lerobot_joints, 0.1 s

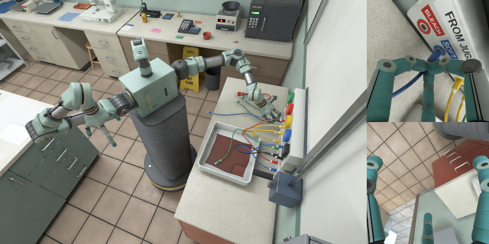R joints 163 69 -107 123 -110 162 116, 215 -346 441, 0 0 -100, 57 82 0, 142, tips 0 -82 147, 71 41 147, -71 41 147. L joints 93 70 -113 98 57 -58 -89, 584 528 108, 63 30 -71, 66 28 70, 1, tips 0 7 130, 8 -4 135, -8 -3 135. Torso joints 433. Base. Camera 852 -349 1132, -51 33 -79, 63 77 -8
{"right_j1.pos": 163.2, "right_j2.pos": 69.0, "right_j3.pos": -106.6, "right_j4.pos": 122.6, "right_j5.pos": -109.7, "right_j6.pos": 162.2, "right_j7.pos": 115.9, "right_grip.pos": 100, "right_thumb_x.pos": 0.0, "right_thumb_y.pos": -81.8, "right_thumb_z.pos": 146.7, "right_index_x.pos": 70.7, "right_index_y.pos": 40.8, "right_index_z.pos": 146.7, "right_middle_x.pos": -70.7, "right_middle_y.pos": 40.8, "right_middle_z.pos": 146.7, "left_j1.pos": 93.1, "left_j2.pos": 70.5, "left_j3.pos": -113.3, "left_j4.pos": 97.5, "left_j5.pos": 56.8, "left_j6.pos": -57.6, "left_j7.pos": -88.6, "left_grip.pos": 0, "left_thumb_x.pos": 0.0, "left_thumb_y.pos": 7.5, "left_thumb_z.pos": 130.5, "left_index_x.pos": 8.3, "left_index_y.pos": -4.0, "left_index_z.pos": 134.8, "left_middle_x.pos": -7.8, "left_middle_y.pos": -2.8, "left_middle_z.pos": 134.7, "t1.pos": 433.0, "forward.pos": 0.0, "left.pos": 0.0, "turn_left.pos": 0.0}

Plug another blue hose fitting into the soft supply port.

{"right_j1.pos": 162.6, "right_j2.pos": 68.7, "right_j3.pos": -106.4, "right_j4.pos": 122.4, "right_j5.pos": -109.6, "right_j6.pos": 161.7, "right_j7.pos": 116.2, "right_grip.pos": 100, "right_thumb_x.pos": 0.0, "right_thumb_y.pos": -81.8, "right_thumb_z.pos": 146.7, "right_index_x.pos": 70.7, "right_index_y.pos": 40.8, "right_index_z.pos": 146.8, "right_middle_x.pos": -70.7, "right_middle_y.pos": 40.8, "right_middle_z.pos": 146.8, "left_j1.pos": 91.5, "left_j2.pos": 69.3, "left_j3.pos": -112.7, "left_j4.pos": 95.1, "left_j5.pos": 52.0, "left_j6.pos": -55.4, "left_j7.pos": -86.8, "left_grip.pos": 0, "left_thumb_x.pos": 0.0, "left_thumb_y.pos": 4.3, "left_thumb_z.pos": 127.4, "left_index_x.pos": -6.6, "left_index_y.pos": 3.7, "left_index_z.pos": 123.2, "left_middle_x.pos": 8.4, "left_middle_y.pos": 4.9, "left_middle_z.pos": 123.0, "t1.pos": 433.1, "forward.pos": 0.0, "left.pos": 0.1, "turn_left.pos": 0.0}
